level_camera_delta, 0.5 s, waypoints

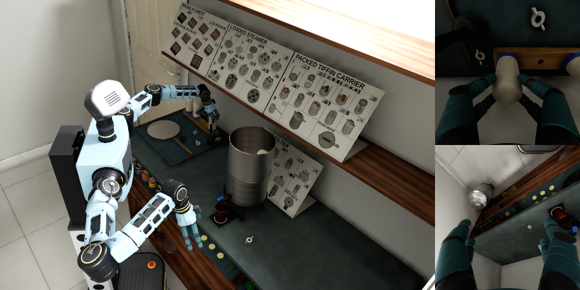R -39 1034 794, 29 96 2, -9 1 100, 112, tips 18 -67 131, 19 66 131, -19 66 131, -19 -66 131. L 22 1185 1764, 27 94 21, -61 0 79, 32, tips 19 24 130, 19 -25 131, -19 -25 130, -19 25 131. Base. Camera 1317, 3 62 78, 100 -5 0

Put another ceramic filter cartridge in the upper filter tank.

Ri500501500m500500500 L500469501500500500485t499486496i500523491m500522493r500478492 B500500500
